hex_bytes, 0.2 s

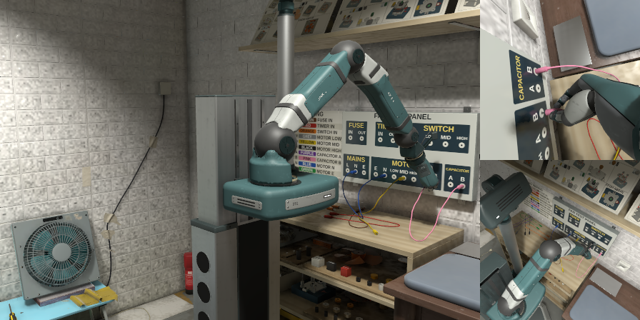R 671 295 1497, 45 45 77, 21 79 -58, 1, tips 15 35 125, 16 57 126, 6 44 65. Base. Camera 457, 0 14 99, 100 1 0

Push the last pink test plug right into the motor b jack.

8047F9805800800800FFF800800800800800800800800800800800800
